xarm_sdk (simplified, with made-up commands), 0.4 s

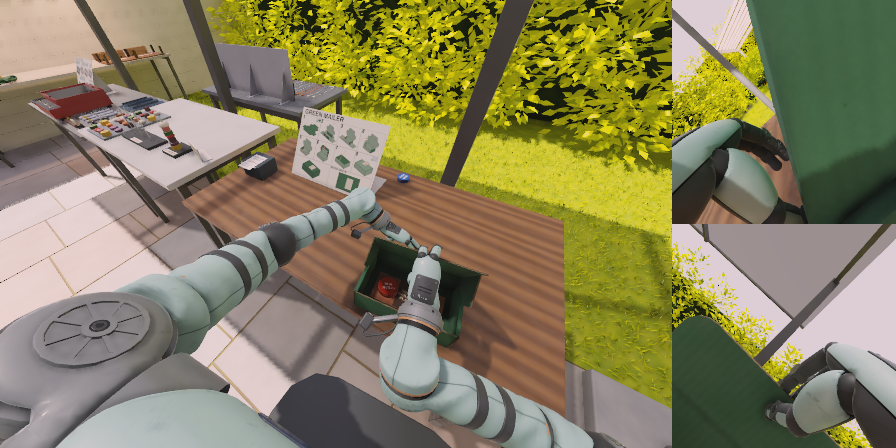R 409 4 261, 89 1 -45, 45 1 89, 0, tips 12 35 103, 17 45 105, 1 44 105. L 549 47 59, -6 -31 -95, 2 95 -31, 50, tips 12 -8 105, 18 -70 105, 3 -70 105. Base. Head 26 42. Camera 109 37 620, 61 32 -72, 43 -90 -3
right.set_servo_cartesian([409.4, 4.2, 261.3, 116.6, 0.1, 90.9])
right.set_gripper_position(0)
right.move_thumb(12.4, 34.6, 103.4)
right.move_index(17.4, 44.6, 104.8)
right.move_middle(0.8, 44.0, 105.3)
left.set_servo_cartesian([548.9, 46.8, 59.3, -161.9, -2.9, 178.0])
left.set_gripper_position(523)
left.move_thumb(12.4, -8.0, 104.6)
left.move_index(18.2, -70.2, 105.1)
left.move_middle(3.2, -70.3, 105.0)
base.move(0.0, 0.0, 0.0)
head.move(25.7, 42.1)

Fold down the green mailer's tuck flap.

right.set_servo_cartesian([395.2, 4.1, 237.6, 105.5, 0.1, 90.9])
right.move_thumb(16.4, 59.3, 90.6)
right.move_index(16.2, 27.3, 95.6)
right.move_middle(3.7, 33.8, 99.8)
left.set_servo_cartesian([548.8, 46.6, 59.5, -161.9, -2.9, 178.0])
left.set_gripper_position(525)
left.move_thumb(12.4, -7.9, 104.6)
left.move_index(18.2, -70.4, 105.1)
left.move_middle(3.2, -70.2, 104.9)
